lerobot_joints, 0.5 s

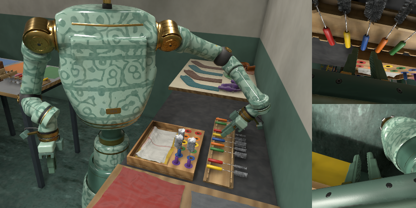R joints -19 20 -13 134 147 122 75, 247 -237 46, 13 -1 -99, -99 9 -13, 15. L joints -30 70 8 85 132 -105 71, 190 504 71, -31 -48 -82, 81 -58 3, 26. Torso joints 406. Base. Camera 987 -77 646, -86 26 -43, 27 96 5
{"right_j1.pos": -19.3, "right_j2.pos": 19.7, "right_j3.pos": -12.6, "right_j4.pos": 133.6, "right_j5.pos": 146.8, "right_j6.pos": 122.3, "right_j7.pos": 75.3, "right_grip.pos": 14, "left_j1.pos": -30.2, "left_j2.pos": 70.0, "left_j3.pos": 8.2, "left_j4.pos": 84.7, "left_j5.pos": 132.5, "left_j6.pos": -105.3, "left_j7.pos": 71.1, "left_grip.pos": 23, "t1.pos": 406.0, "forward.pos": 0.0, "left.pos": 0.0, "turn_left.pos": 0.0}

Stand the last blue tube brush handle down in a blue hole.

{"right_j1.pos": -19.3, "right_j2.pos": 19.7, "right_j3.pos": -12.6, "right_j4.pos": 133.6, "right_j5.pos": 146.8, "right_j6.pos": 122.4, "right_j7.pos": 75.3, "right_grip.pos": 14, "left_j1.pos": -19.3, "left_j2.pos": 66.6, "left_j3.pos": -2.1, "left_j4.pos": 77.4, "left_j5.pos": 130.6, "left_j6.pos": -106.8, "left_j7.pos": 71.1, "left_grip.pos": 23, "t1.pos": 406.0, "forward.pos": 0.0, "left.pos": 0.0, "turn_left.pos": 0.0}
